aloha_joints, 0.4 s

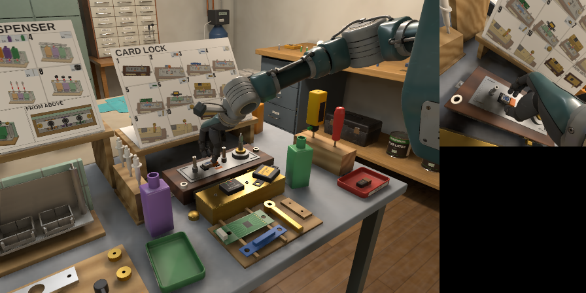R joints 80 9 -107 82 43 -61 92, 598 118 888, 0 9 -100, 100 2 0, 26, tips 15 26 124, 23 67 125, 7 67 125, -10 40 66, -21 39 60. Torso joints 753. Camera -85 472 1288, 78 -44 -44, -50 -87 -1
[1.404, 0.162, -1.864, 1.424, 0.753, -1.066, 1.612, 0.27, 0.015, 0.026, 0.124, 0.023, 0.067, 0.125, 0.007, 0.067, 0.125, -0.010, 0.040, 0.066, -0.021, 0.039, 0.060, 0.753]

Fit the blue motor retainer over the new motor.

[1.419, 0.187, -1.899, 1.729, 0.672, -1.251, 1.791, 0.15, 0.015, 0.037, 0.122, 0.023, 0.061, 0.124, 0.006, 0.062, 0.124, -0.010, 0.040, 0.065, -0.021, 0.039, 0.059, 0.753]
